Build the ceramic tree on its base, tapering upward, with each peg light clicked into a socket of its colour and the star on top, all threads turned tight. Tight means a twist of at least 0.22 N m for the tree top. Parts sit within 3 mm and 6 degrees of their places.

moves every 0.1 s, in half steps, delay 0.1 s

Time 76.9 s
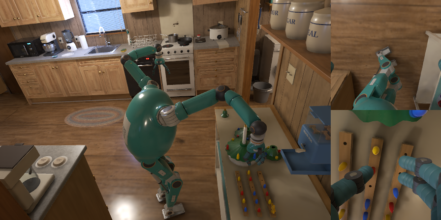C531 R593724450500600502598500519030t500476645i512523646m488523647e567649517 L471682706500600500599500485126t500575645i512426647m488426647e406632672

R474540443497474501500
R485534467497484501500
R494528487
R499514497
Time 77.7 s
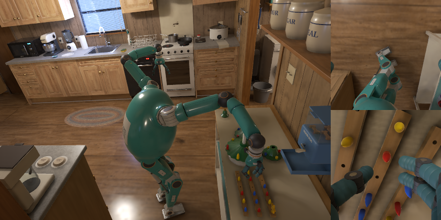C531 R589734442499600501595500532027t500478645i512522646m488522647e569653509 L471682706500600500599500485126t500575645i512426647m488426647e405632672

R500534500t500504500i500496500m500495500
R500528500t500504500i500496500m500495500
R500518500t500504500i500496500m500495500
R500510500t500504500i500496500m500495500
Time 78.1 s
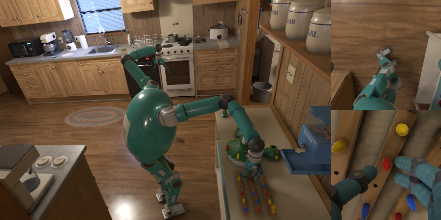C531 R589739442499600501595500532017t500483645i512517646m488516647e570657509 L471682706500600500599500485126t500575645i512426647m488426647e406632672

R500506500t500504500i500495500m500495500
Rt500504500i500496500m500495500
R498500499t500504500i500495500m500495500
Rt500504500i500495500m500495500
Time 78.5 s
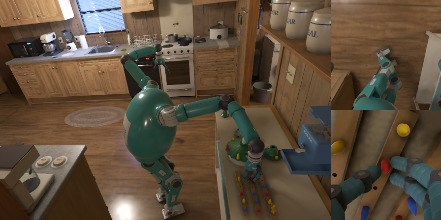C531 R589740442499600501595500532007t500487645i512513647m488510647e570657509 L471682706500600500599500485126t500575645i512426647m488426647e405632672

R498500499t500504500i500501500m500495500
R498500499t500501500i500499500m500497500
Rt500509496i500491497m500494497
R498498499t500517491i500482493m500488493
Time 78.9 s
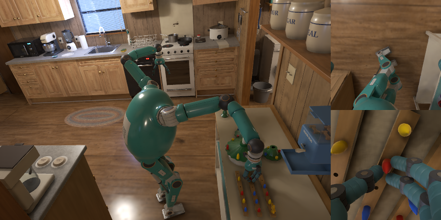C531 R589740442499600501595500532003t500489645i512513647m488506646e570657509 L471682706500600500599500485126t500575645i512426647m488426647e405632672

R500488500t500523486i500477489m500483490
R502474501t500521488m500487493
R509452505500494500500i500476488
R520436516500486500500i500475488
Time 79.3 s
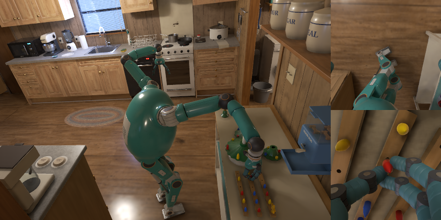C531 R589734442499600501594500534000t500493643i512513647m488498642e569654510 L471682706500600500599500485126t500575645i512426647m488426647e406632672

R547442535500480500500
R570458552500478500500
R579468563500476500500e496490533
R575470568500476500500e494488532
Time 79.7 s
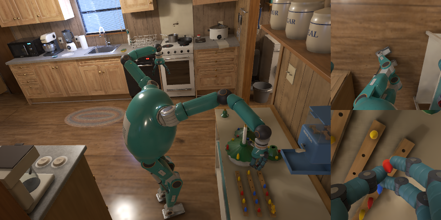C531 R602724452499600501588500548000t500493643i512513647m488498642e568650516 L472682706500600500599500485126t500575645i512426647m488426647e406632672

R568470576500474500500
R557470583501474498500
R540472592501476498500
R526472595500476500500t500518490i500475487
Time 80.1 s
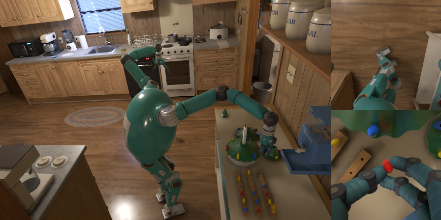C531 R615717473500600500575500566000t500493643i512513647m488498642e566648525 L471682706500600500599500485126t500575645i512426647m488426647e406632672

R515476591500478500500
R509484580502480501500
R504496557502486501500
R502508529500494500500
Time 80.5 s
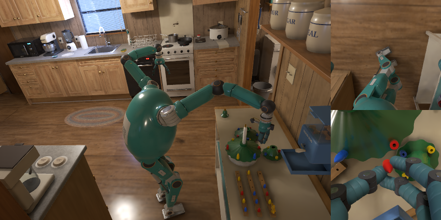C531 R616714487499600501567500574000t500493643i512513647m488498642e563646537 L471682707500600500599500485126t500575645i512426647m488426647e406632672

R500508511
R499504502
hold
hold
R500506500504500500500
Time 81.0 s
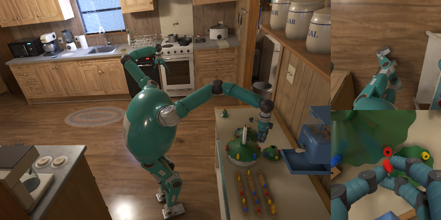C531 R617715488499600501566500575000t500493643i512513647m488498642e563647538 L471682706500600500599500485126t500575645i512426647m488426647e406632672

R500510500508500501500
R501518498513500500500
R503526497517498500500t500518491i500474486
R501532496513498500500e509502469
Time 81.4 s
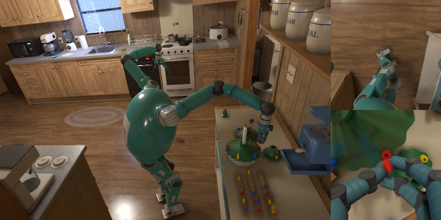C531 R617720488499599511566493575000t500493644i512513647m488498642e564647533 L471682706500600500599500485126t500575645i512426647m488426647e406632672

R501532498506500500500e506506485
R499526502
R499522502t500516492i500476488m500492496
R500520500t500510496i500480491m500497499
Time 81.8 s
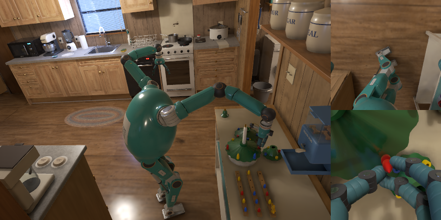C531 R617724488499599512566491575000t500493644i512513647m488498642e565649531 L471682706500600500599500485126t500575645i512426647m488426647e406632672

R500524500
R500524500t500513494i500478489m500495497
R500524500t500515492i500476488m500492495
R500524500t500517491i500474487m500490495
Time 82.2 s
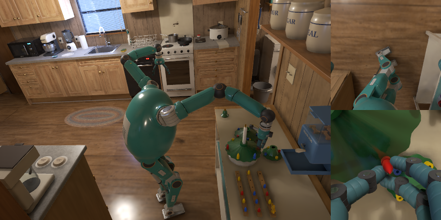C531 R617726488499599512566491575000t500493643i512513647m488498643e566650531 L471682707500600500599500485126t500575645i512426647m488426647e406632672

Rt500521488i500477490m500490495
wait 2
R502510501t500510495i500488496m500495497
R502502501t500499500i500499500m500499500
R502498501t500498500i500501500m500501500
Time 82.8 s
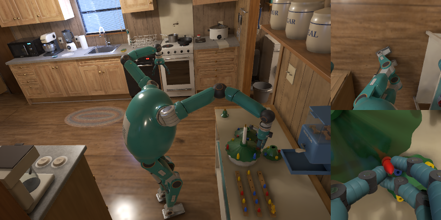C531 R617726488499599513566491575000t500493643i512514647m488498643e566650531 L471682707500600500599500485126t500575645i512426647m488426647e406632672

R500492500t500498500i500502500m500503500
R500486500t500497500i500503500m500504500
R500478500t500492501i500507500m500514502
R501460498501494498500t500488502i500509500m500518503
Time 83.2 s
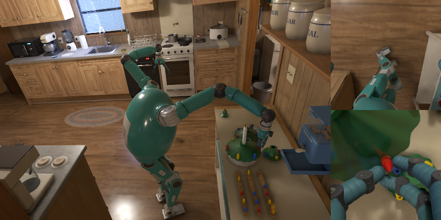C531 R617724488499599512566491575003t500489643i512517647m488501643e565649532 L471682706500600500599500485126t500575645i512426647m488426647e405632672

R498448493499486497500t500489502i500506500m500518503
R493462472497474497500m500513502
R487486450494466498500t500496500
R486506433497464497500t500498500
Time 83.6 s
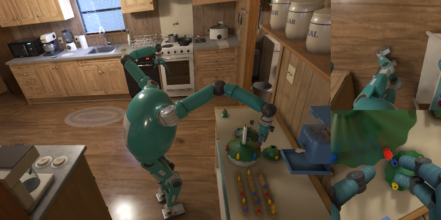C531 R616716484499599511555491583028t500477645i512524647m488521646e564645529 L471682707500600500599500485126t500575645i512426647m488426647e405632672

R483516425497464497500e509498448
R482520421495462496500e507500447
R482520423494462498500e504502448
R482520423494462498500t500499500e506510449
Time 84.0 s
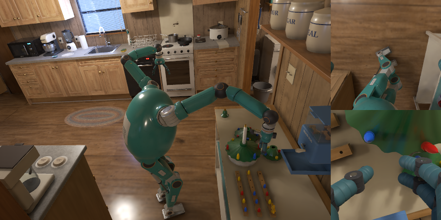C531 R612719466499600508526493596030t500476645i512524647m488523646e566644517 L471682706500600500599500485126t500575645i512426647m488426647e405632672

R481524420494462498500e505512446
R482520421495462496500e504512444
R482518423494464498500e501512447
R482522423494464498500
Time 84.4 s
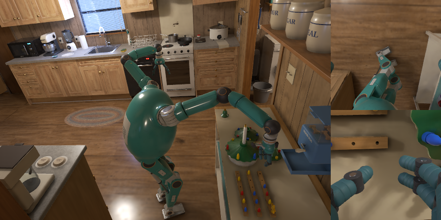C531 R608724449499600504498496600031t500475645i512524647m488523646e567647505 L471682706500600500599500485126t500575645i512426647m488426647e406632672

R484520423496462499500
R484522428496466500500
R486526435496470499500
R490528458496480499500
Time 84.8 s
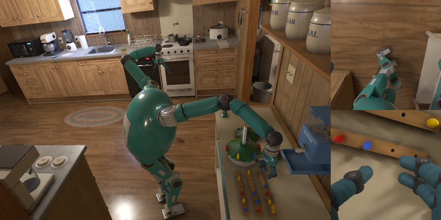C531 R605728435499600502475498597031t500475645i512524647m488523646e566652493 L471682706500600500599500485126t500575645i512426647m488426647e406632671

R494526481498490499500
R501516498
hold
R500500500
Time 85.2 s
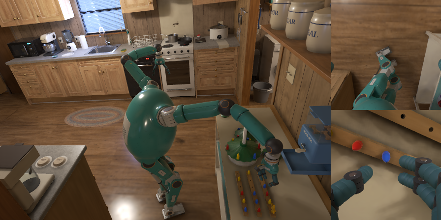C531 R604732431499600501468499595031t500475645i512524647m488523646e566654491 L471682706500600500599500485126t500575645i512426647m488426647e406632671

hold
R500502500t500503500i500495499m500497500
R500516500t500504500i500494499m500496500
R500528500t500504500
R500532500t500504500i500495500m500496500
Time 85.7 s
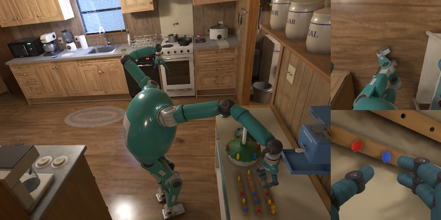C531 R604734431500600501468499595025t500478645i512520646m488520646e566656491 L471682706500600500599500485126t500575645i512426647m488426647e406632671

R500528500t500504500i500496500m500496500
R500518500t500504500i500496500m500496500e506522507
R500510500t500504500i500495500m500496500
R502506501t500504500m500496500
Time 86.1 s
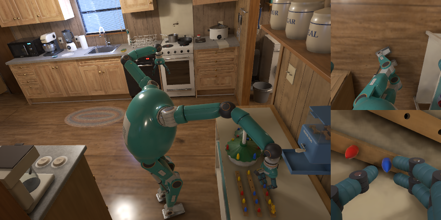C531 R604739431499600501468499595015t500483645i512515646m488516646e567660491 L471682706500600500599500485126t500575645i512426647m488426647e405632672

R501504498t500504500i500495500m500496500
Rt500504500i500495500m500496500
Rt500504500i500501500m500496500
R501500496t500499500m500496500
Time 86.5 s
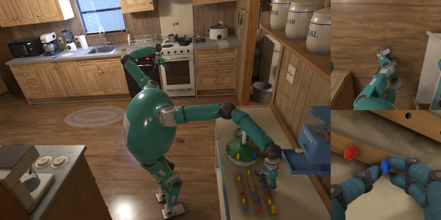C531 R604740431499600501468499595007t500487645i512512647m488511646e567660491 L471682706500600500599500485126t500575645i512426647m488426647e406632672

Rm500496500
Rm500496500
R500498500m500496500
R499488502t500509496i500492497m500495497
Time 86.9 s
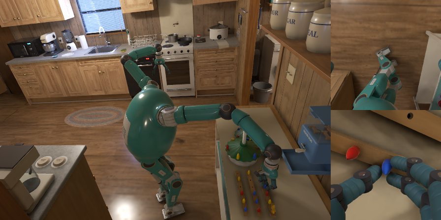C531 R604740430499600501468499595007t500486645i512514647m488506646e567660490 L471682706500600500599500485126t500575645i512426647m488426647e406632672

R500474504t500519492i500485494m500489494
R505452510t500524487i500480491m500484491
R511438523t500520489i500479490
R525448552t500516492i500479490m500491495
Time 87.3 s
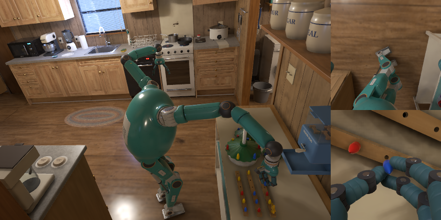C531 R605732432500600501468499595000t500493643i512513647m488499643e567655493 L471682706500600500599500485126t500575645i512426647m488426647e406632672

R539464579t500509496i500483493m500496498
R544476593t500504499i500487495m500500501
R545480596
R544482593i500488495m500499500
